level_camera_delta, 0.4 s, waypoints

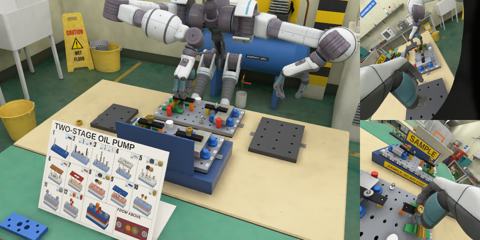R 15 767 1383, -2 100 1, -54 -1 -84, 29, tips 24 32 152, 34 79 153, 11 83 155. L 444 681 1218, 1 100 1, 98 -1 -18, 40, tips 21 -28 153, 33 -88 155, 9 -88 155. Base. Camera 877, 0 55 83, 100 1 0

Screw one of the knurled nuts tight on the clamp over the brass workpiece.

R500501502501412498502t498501501i500505501m499501500 L499499500500500500501t500500500i500500500m500500500
